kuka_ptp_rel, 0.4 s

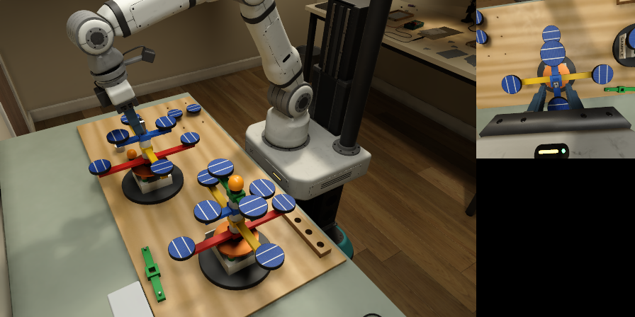R joints -7 22 81 2 89 8, 563 68 1049, -21 1 -98, 3 100 0, 39. Torso joints 384. Camera 708 792 1508, -39 -67 -63, -87 50 0

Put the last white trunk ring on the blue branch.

PTP_REL {A1 5.47, A2 7.17, A3 -13.85, A4 -0.30, A5 6.62, A6 -1.25}
